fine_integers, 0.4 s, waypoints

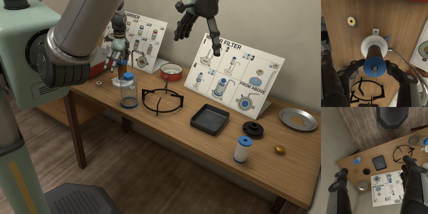R 457 -340 1231, 0 0 -100, 0 100 0, 126, tips 0 -75 145, 23 74 147, 0 74 147, -23 74 147. L 516 213 904, 1 0 -100, 96 28 1, 41, tips 0 31 145, 23 -98 133, 0 -28 146, -23 -99 132. Base. Camera -125 -845 1550, 53 60 -60, 77 -64 4
45663,-34018,123072,1,-31395,-15,12610,0,-7530,14509,2303,7362,14674,0,7362,14674,-2303,7363,14674,51619,21280,90444,18773,25077,73,4109,0,3081,14468,2303,-9777,13326,0,-2799,14607,-2303,-9857,13233,0,0,0

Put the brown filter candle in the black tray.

45667,-34024,123073,0,-31407,-15,12610,0,-7528,14510,2303,7360,14675,0,7360,14675,-2303,7360,14675,51611,21289,91941,18775,25068,82,2545,0,-619,12868,2303,-8962,13922,0,2301,11707,-2303,-8847,14003,10,2,1
